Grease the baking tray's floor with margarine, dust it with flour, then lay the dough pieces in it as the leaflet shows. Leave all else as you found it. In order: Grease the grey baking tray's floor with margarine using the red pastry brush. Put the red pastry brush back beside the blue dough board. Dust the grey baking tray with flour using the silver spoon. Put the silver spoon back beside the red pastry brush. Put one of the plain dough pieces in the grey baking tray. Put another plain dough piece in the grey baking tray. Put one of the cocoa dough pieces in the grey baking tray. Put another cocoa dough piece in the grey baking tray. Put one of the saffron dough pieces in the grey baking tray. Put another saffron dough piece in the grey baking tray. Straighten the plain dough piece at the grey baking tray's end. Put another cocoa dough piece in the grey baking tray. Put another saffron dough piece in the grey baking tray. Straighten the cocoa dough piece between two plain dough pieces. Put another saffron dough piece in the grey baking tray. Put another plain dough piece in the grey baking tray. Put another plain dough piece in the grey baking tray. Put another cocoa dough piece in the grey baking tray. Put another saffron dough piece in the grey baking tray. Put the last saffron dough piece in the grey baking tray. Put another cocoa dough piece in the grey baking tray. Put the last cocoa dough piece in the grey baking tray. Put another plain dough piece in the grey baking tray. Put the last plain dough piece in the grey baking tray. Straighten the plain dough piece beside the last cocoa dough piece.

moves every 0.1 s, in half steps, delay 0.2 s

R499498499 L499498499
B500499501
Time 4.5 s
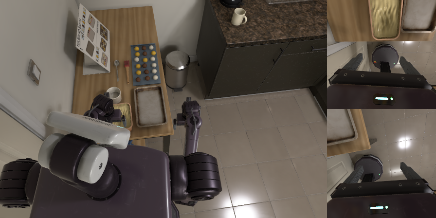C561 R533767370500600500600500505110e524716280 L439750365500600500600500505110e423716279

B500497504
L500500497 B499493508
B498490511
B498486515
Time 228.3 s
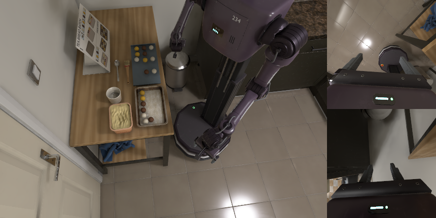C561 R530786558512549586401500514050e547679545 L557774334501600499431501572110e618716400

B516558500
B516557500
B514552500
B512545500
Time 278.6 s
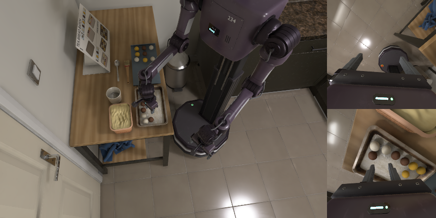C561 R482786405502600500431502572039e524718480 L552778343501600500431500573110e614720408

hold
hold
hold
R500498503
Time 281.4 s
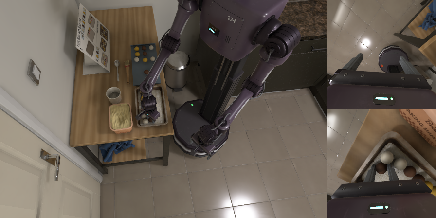C561 R483801398500600500423500564031e512714474 L552778343501600500431500573110e614720408

hold
hold
R501498501500500500497
hold
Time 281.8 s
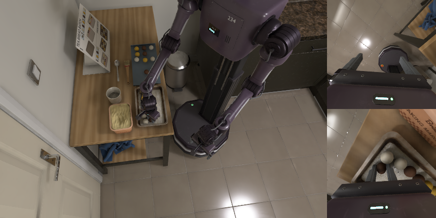C561 R483801398500600500423500564027e512714474 L552778343501600500431500573110e614720408

R503498503
hold
R503498503
hold
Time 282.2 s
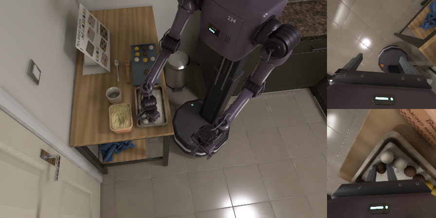C561 R483801398500600500423500564027e512714474 L552778343501600500431500573110e614720408

hold
hold
hold
R504494499
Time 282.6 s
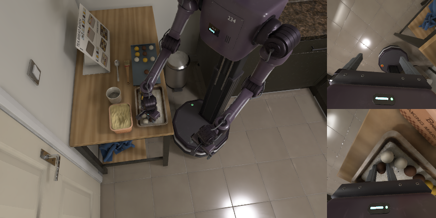C561 R484801398500600500423500564026e512714475 L552778343501600500431500573110e614720408

R510492496
R512496495
R509502498
R504502499
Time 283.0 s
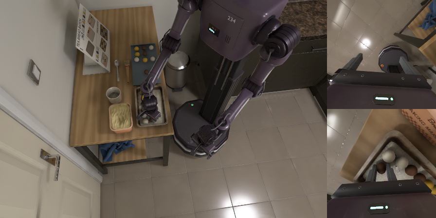C561 R485800397500600500423500564026e513714474 L552778343501600500431500573110e614720408

R503502500500500500510
hold
hold
hold
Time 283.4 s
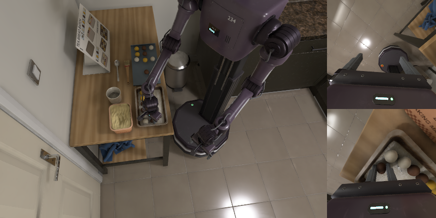C561 R486801397500600500423500564026e513714474 L552778343501600500431500573110e614720408

hold
hold
hold
hold
